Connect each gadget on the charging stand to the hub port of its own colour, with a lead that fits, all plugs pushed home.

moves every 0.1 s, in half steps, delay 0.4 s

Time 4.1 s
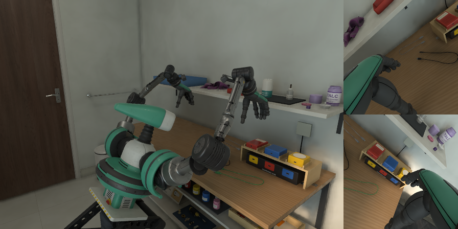C515 R589565479501600500579499561096t515488623i521606624m504606625r487607622l472604602e536575413 L524572570499600500421500439096t515512623i521394624m504394625r487393622l472396602e447571596

hold
R498496499 L498496499
R496486498e497488497 L496488498e508496501
R495476496501500498500e493476495 L495476496e512490503
R493464495e489460489 L495464496501500498500e511480500
R495460496e487452490 L495458496e507470499
R496450498e486440492 L496450498e504462495
R498446499e485436494 L498446499e504458491
R498442499e486434497 L498442499e505454489
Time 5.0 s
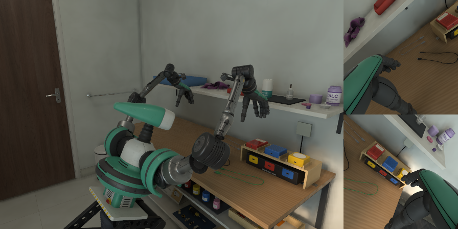C515 R589562479502600500579499561096t515488623i521606624m504606625r487607622l472604602e534571413 L524568570499600500421500439096t515512623i521394624m504394625r487393622l472396602e449569597

R501448498e486438492 L500448500e499454491
R498450499e487440490 L500452500501500498500e495454491
R500454500501500498500e487442490 L500454500e494456493
R500454500e488442493 L500454500e495456491
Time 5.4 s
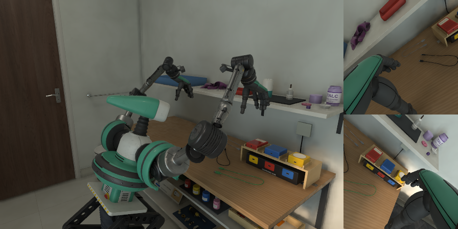C515 R588552478502600500579499561096t515488623i521606624m504606625r487607622l472604602e531558412 L523558569500600501421500439096t515512623i521394624m504394625r487393622l472396602e450561595

R500454500e487444495 L500454500e498456490
R500456500e489444495 L500458500e498458490
R500458500e491446496 L500460500e497460492
R500456500e491446496 L499458502e498458490
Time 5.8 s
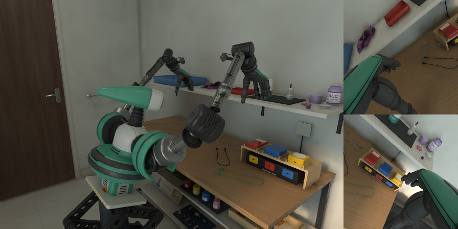C515 R588540478502600500579498561096t515488623i521606624m504606625r487607622l472604602e529546410 L523546569501600501421501439096t515512623i521394624m504394625r487393622l472396602e449552593

R500456500e493446497 L499456502e498458490
R502458501e493446497 L500456500e496458490
R500458500e492448499 L502456501e498458490
R500458500e492448499 L502458501e500460489
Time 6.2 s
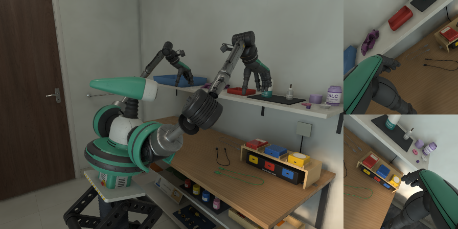C515 R587531478502600500579498562096t515488623i521606624m504606625r487607622l472604602e527535410 L523538569501600501421501439096t515512623i521394624m504394625r487393622l472396602e448543591

R500458500e494450500 L500460500e499460491
R502460501e494450498 L500462500e497462492
R502460501e494450500 L499460502499500502500e499460491
R502458501499500502500e495450502 L501456503e500460489
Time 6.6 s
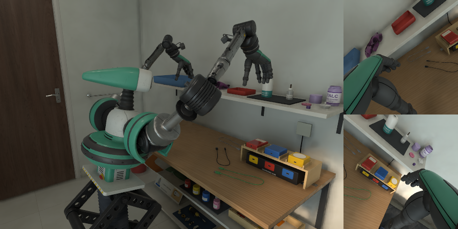C515 R588524478502600500579498562096t515488623i521606624m504606625r487607622l472604602e525525409 L523530569501600501421501439096t515512623i521394624m504394625r487393622l472396602e447535589

R500458500e495450502 L501458503e500462489
R500458500e496452500 L502460501e501462492
R502458501e494452500 L500460500e501462492
R501458503e496452500 L500458500e501462492
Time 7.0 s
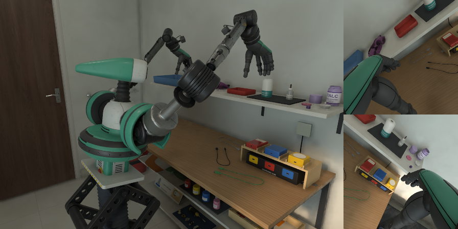C515 R588516478502600500579498562096t515488623i521606624m504606625r487607622l472604602e524514409 L523522569500600500420500439096t515512623i521394624m504394625r487393622l472396602e447527587

R501456503e495450502 L502456501e504462491
R502456501e497452501 L501456503e506464492
R502458501e498454499 L501460503e506466492
R502466501e499456497 L501466503e504470495
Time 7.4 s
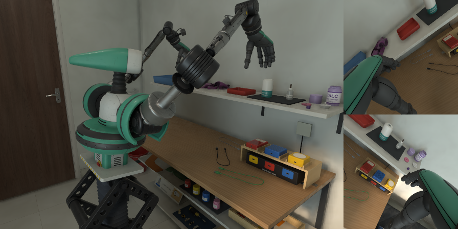C515 R588506478501600500579499562096t515488623i521606624m504606625r487607622l472604602e523505410 L523513569500600500421500439096t515512623i521394624m504394625r487393622l472396602e447520586

R501474503e498462495 L502476501499500502500e506478496
R502484501e502476496 L502484501e508488497
R502494501 Le510500498
hold
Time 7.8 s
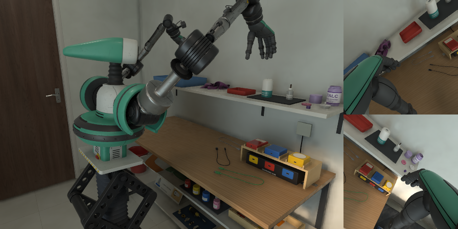C515 R589499479501600500579499562096t515488623i521606624m504606625r487607622l472604602e522495410 L524505570500600500420500439096t515512623i521394624m504394625r487393622l472396602e448513584

hold
hold
hold
L498498499
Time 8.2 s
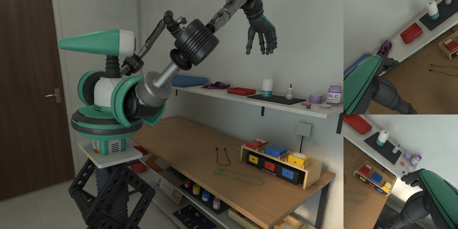C515 R589497479501600500579499562096t515488623i521606624m504606625r487607622l472604602e522492409 L524503570499600500420499439096t515512623i521394624m504394625r487393622l472396602e450512584

B500500502
B502502509
R500498500499500502500 B505505519
B509508531
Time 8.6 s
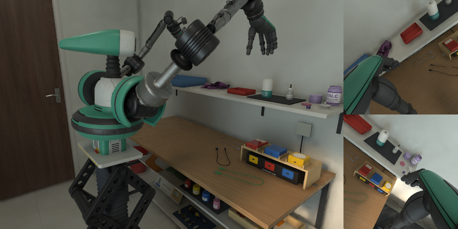C515 R589497479501600500579499562096t515488623i521606624m504606625r487607622l472604602e522492409 L524503570499600500420499439096t515512623i521394624m504394625r487393622l472396602e450512584

B512510542
B515512552
B517514561
L499498502 B518517569
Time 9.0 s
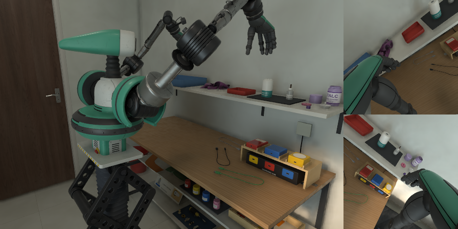C515 R589496487501600500576499565096t515488623i521606624m504606625r487607622l472604602e526492416 L520503575499600501423500436096t515512623i521394624m504394625r487393622l472396602e445512587

B519519576
B521520580
B522520584
B523521586
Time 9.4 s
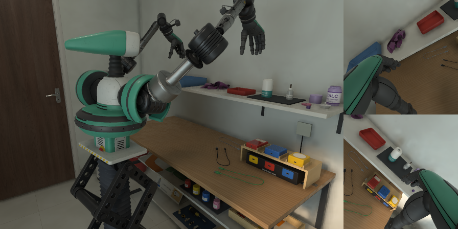C515 R589497516501600500566500575096t515488623i521606624m504606625r487607622l472604602e537492439 L508503593499600500433499426096t515512623i521394624m504394625r487393622l472396602e430512595

B523522587
B523521586
B522520584
B520519579
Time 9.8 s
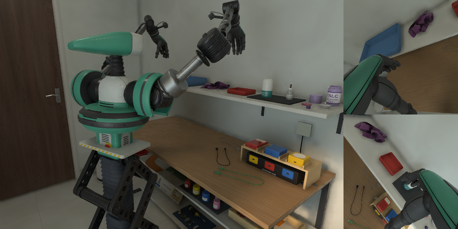C515 R578496559501600500548500588096t515488623i521606624m504606625r487607622l472604602e546492474 L483503617499600500451500413096t515512623i521394624m504394625r487393622l472396602e405512601

B519518573
B517516566
B516514558
B513512548
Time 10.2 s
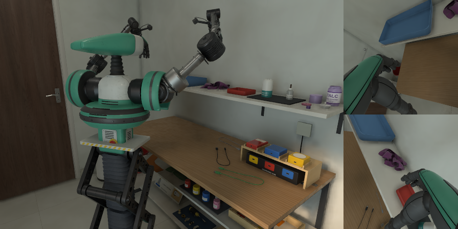C515 R558497603501600500526500597096t515488623i521606624m504606625r487607622l472604602e546492511 L451503636499600499473499404096t515512623i521394624m504394625r487393622l472396602e380512602

B511509538
B507506527
B504503516
hold
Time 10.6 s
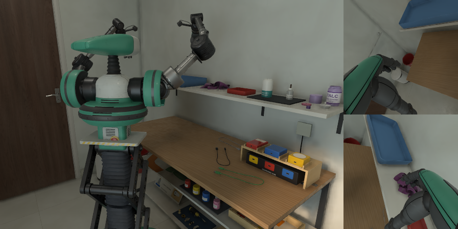C515 R535496630501600500508500600096t515488623i521606624m504606625r487607622l472604602e541492537 L424503644500600499491499400096t515512623i521394624m504394625r487393622l472396602e362512599

hold
hold
hold
hold
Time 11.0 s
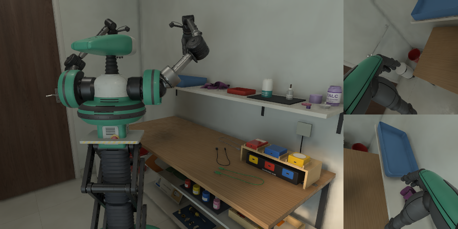C515 R526496640501600500501500600096t515488623i521606624m504606625r487607622l472604602e538492544 L414503647500600499497499400096t515512623i521394624m504394625r487393622l472396602e357512597

hold
hold
hold
hold
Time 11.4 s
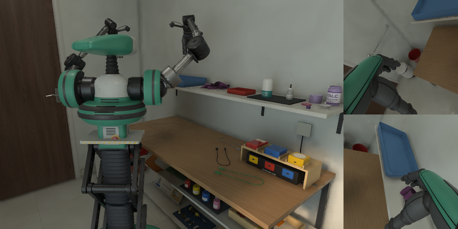C515 R526496639501600500501500600096t515488623i521606624m504606625r487607622l472604602e538492544 L415503646499600500497500400096t515512623i521394624m504394625r487393622l472396602e357512597

Rm500499500
Ri498500500m500488501r500494501l500499500
Ri496500500m500457488r500467498l502482507
Ri495500500m502443464r502439474l505451500
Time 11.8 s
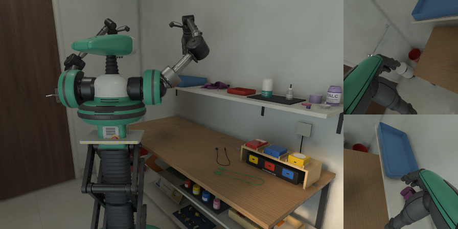C515 R526496640501600500501500600096t515488623i521606624m504606625r487607622l472604602e538492544 L414503646499600500497500400096t515512623i521394624m504394625r487393622l472396602e357512597

Rm502459455r502447453l507439474
Ri498500500m502482467r504473453l505458452
Rl503486463
Rm500498493r500499492l500500482
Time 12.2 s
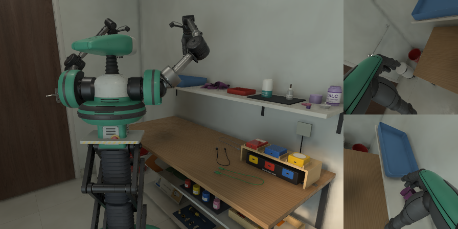C515 R526496640501600500501500600080t515488623i517606624m504561611r486567616l473580609e538492544 L414503646499600500497500400096t515512623i521394624m504394625r487393622l472396602e357512597

Rm500500496r500500498l500501496
R503504493t500505501i500495501r500500496l501501497
R510512476t500510502i500490502
R520526452499502502500t500512501i500488501
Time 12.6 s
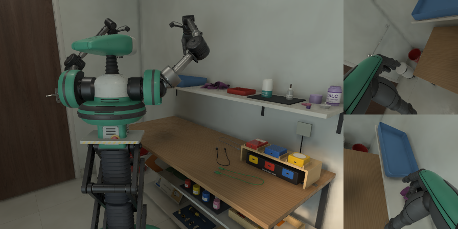C515 R526496639501600500501500600071t515488623i515605624m506543578r490540570l478538564e538492544 L415503646499600500497500400096t515512623i521394624m504394625r487393622l472396602e357512597

R529546425499504502500t500511499i500487494
R536564409500506504500t500510494i500489491
R538576403500508506500t500511488i501489484
R536580407500508506500t501511484i501489488
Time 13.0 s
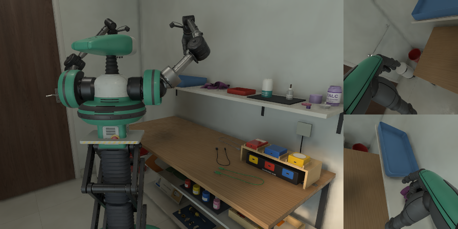C515 R527498637501600500501500600060t515495625i515597625m506544575r490540566l479539560e542495540 L414503646500600499497499400096t515512623i521394624m504394625r487393622l472396602e357512597

R533580416498508504500t501510488i501490493
R526576426498508504500t501512493i501490498e526686552
R523568438497506503500t501510498i501494500e504658558
R522560446497506503500t500503499i500496499e493612521
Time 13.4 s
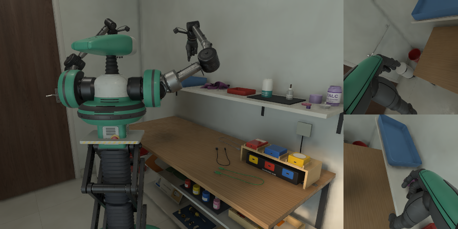C515 R535511619497600502507499600035t516511616i516580612m506544575r490540566l479539560e556518529 L415503646500600500497500400096t515512623i521394624m504394625r487393622l472396602e357512597

R521554448497506503500i500498500e494570474
R524558443497508503500t500499500e493560449
R529566434497508503500t500503500e486568434
R532578429498510504500t500501500i500498499m500500499e475580425
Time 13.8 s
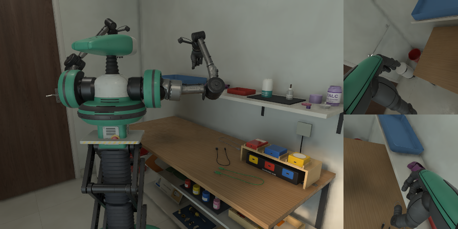C515 R540525605494600503512498599017t517524607i517569608m506543575r490540566l479539560e558551538 L415503646499600499497499400096t515512623i521394624m504394625r487393622l472396602e357512597

R533588425500510506500t500504499i501495498m500500497r500501498l500500498e461586410
R533596421500512506500t500501500i500499500m501500500r500501500l500501500e447584394
R534598419500512506500t500501500i499502500m500500501l500500501e432570377
R532598418500512506500i499503501r500500501l500500501e416550362
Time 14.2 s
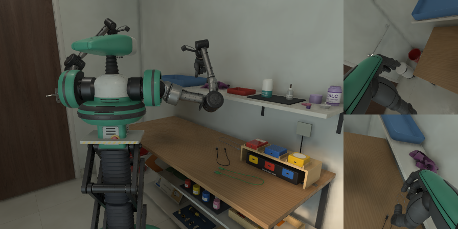C515 R545538594492600502517499599016t517525606i517567608m506543574r490540566l479539560e555565526 L414503646500600500497500400096t515512623i521394624m504394625r487393622l472396602e357512597

R532600418501512507500e401528357
R534600419501512507500e393524376
R533600421501512507500e392534416
R533602425501512507500e393544449
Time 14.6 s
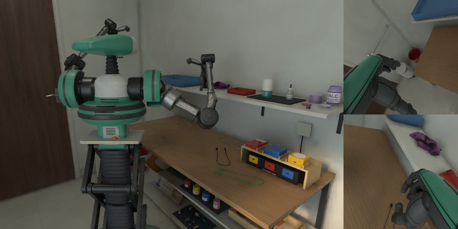C515 R551557578487599504525499597014t517526606i517567607m506543574r490541566l479539560e542580502 L415503646499600499497499400096t515512623i521394624m504394625r487393622l472396602e357512597

R532604427501512507500
R532604427502512505500
R531604426502512505500
R529604425502512505500
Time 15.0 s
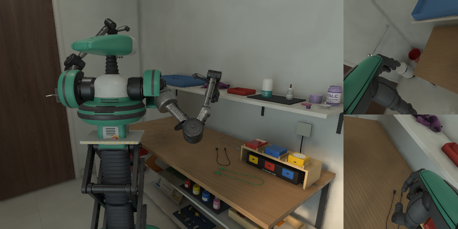C515 R558577562483598506533500594014t517526606i517568608m506543574r490541566l479539560e520587484 L414503646499600500497500400096t515512623i521394624m504394625r487393622l472396602e357512597

R530606428502512505500
R530608428502514505500
R529608430501514507500
R528608432503514508500
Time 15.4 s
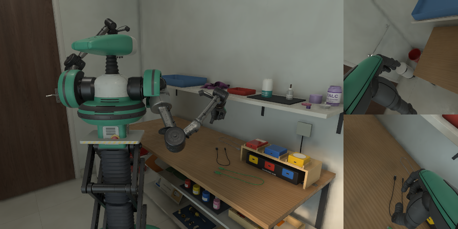C515 R564601545479597510541500591014t517526606i517568608m506543574r490541566l479539560e502593480 L414503646499600500497500400096t515512623i521394624m504394625r487393622l472396602e357512597

R527610433504514506500
R525610435502514505500
R521600444502512505500
R516586457503510503500
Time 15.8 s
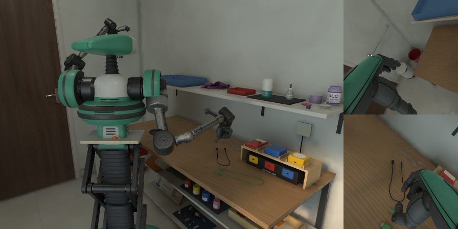C515 R569620533475596514549500587014t517526606i517568608m506543574r490541566l479539560e494596481 L414503646500600500497500400096t515512623i521394624m504394625r487393622l472396602e357512597

R509562473501508503500
R503540486
R502518496
hold
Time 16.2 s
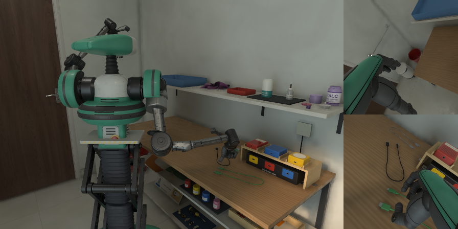C515 R574641521472594519556500583014t517526606i517568608m506543574r490541566l479539560e493598484 L414503646500600500497500400096t515512623i521394624m504394625r487393622l472396602e357512597

hold
hold
hold
R494506504
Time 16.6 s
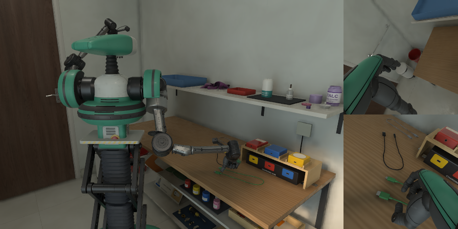C515 R574649518472594520558500581014t517526606i517568608m506543574r490541566l479539560e493599485 L415503646499600500497500400096t515512623i521394624m504394625r487393622l472396602e357512597

R488516512500498500500
R483524519500496500500
R483528521501494498500
R482532523
R485532522500496500500e491504505
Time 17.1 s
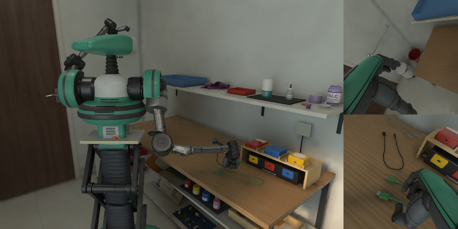C515 R573650519472594520558500582014t517526606i517568608m506543574r490541566l479539560e492599485 L415503646499600500497500400096t515512623i521394624m504394625r487393622l472396602e357512597

R489526515e498498495
R493520506500498500500e502494490
R497512501
hold
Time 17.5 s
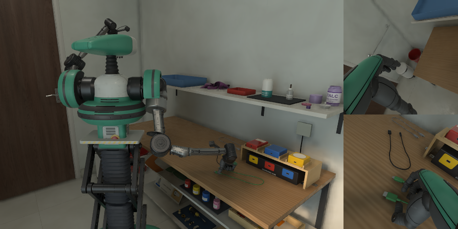C515 R570656523472594519556500583014t517526606i517568608m506543574r490541566l479539560e490601487 L415503646499600500497500400096t515512623i521394624m504394625r487393622l472396602e357512597

R500500500
hold
hold
hold
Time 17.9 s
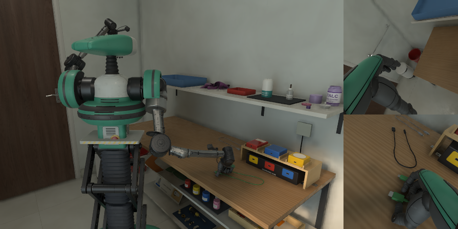C515 R569659524472594519554500584014t517526606i517568608m506543574r490541566l479539560e491600486 L415503646499600500497500400096t515512623i521394624m504394625r487393622l472396602e357512597

R500502500
R500504500
hold
R500504500
Rt500500501
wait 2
Rt500500501
R501504498
R501502498500498500500t500505500i500495500
Ri501495500
Ri501495500
Ri501495500
Ri500495500
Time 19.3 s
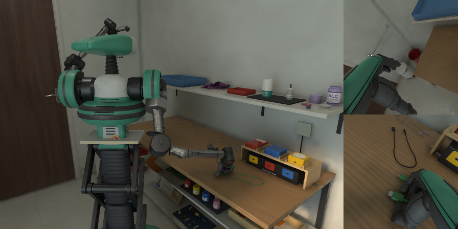C515 R569659524472594518554500584012t518527606i517567608m506543574r490541566l479539560e491600486 L414503646500600500497500400096t515512623i521394624m504394625r487393622l472396602e357512597

Rt500502500i500495500
Rt500499500i500499499
Rt500502499i500498498m500500499r500500498l500500499
Rt500503498i501497497m500500497r500500497l501500497
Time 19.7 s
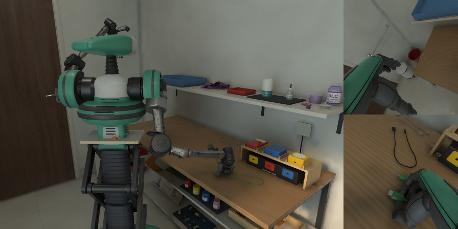C515 R569659524472594518554500584005t518531606i518560608m506543574r490541566l479539560e491600486 L414503646499600500497500400096t515512623i521394624m504394625r487393622l472396602e357512597

R500502500i501497499r500500497
Rt500502499i501496499m500500497r500500497l501501497
Rm500500497r500500497
Rm500500497r500500497l500500498
Rt499502499i500495498m500500497r500500497l500500498
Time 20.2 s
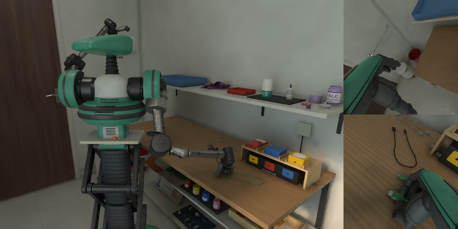C515 R569659524472594518554500584004t518532605i518560607m506543572r490541564l479539558e491600486 L414503646499600500497500400096t515512623i521394624m504394625r487393622l472396602e357512597

Rt500503499m500500497l500500498
Rm500500497r500501497l500501498
Rm500500497l500501498
Rm500501498
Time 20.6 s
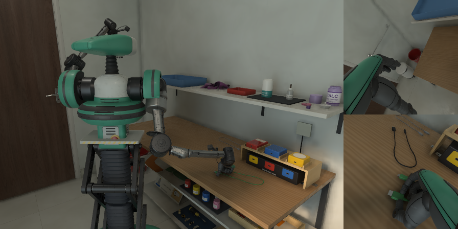C515 R570659524472594518554500584004t518533606i519560608m506543568r490540560l479540555e491600486 L414503646499600500497500400096t515512623i521394624m504394625r487393622l472396602e357512597

R500496500m500501498r500501499l500501499
R500488500
R506476496499506502500t500502499r499501499
R513466490501516503500t499500499i500497499m500500501r499501500l500500501e494484482
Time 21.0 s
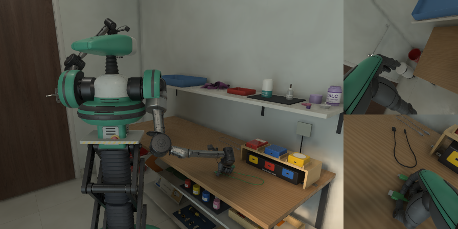C515 R570659524472594518554500584004t518533606i518560608m506544564r490541557l478541552e491600486 L414503646500600500497500400096t515512623i521394624m504394625r487393622l472396602e357512597

R527462481502532501500m500500503r500500502l501499502e491472468
R540464471500548500500m500500504e487464458
R552472463500558500500r500499502l501499502e491458453
R558478459500562500500e498450452
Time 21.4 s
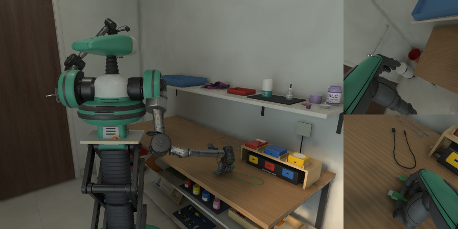C515 R570656524471594519556500583004t518533606i518560608m506544563r490542557l478542551e491599484 L415503646499600500497500400096t515512623i521394624m504394625r487393622l472396602e357512597

R563482457500564500500e503456462
R563486457500564500500t501502499i501496498e503476482
R565492458500562500500m500500499l500500499
R567494458500562500500t500503499i501495498r500501498
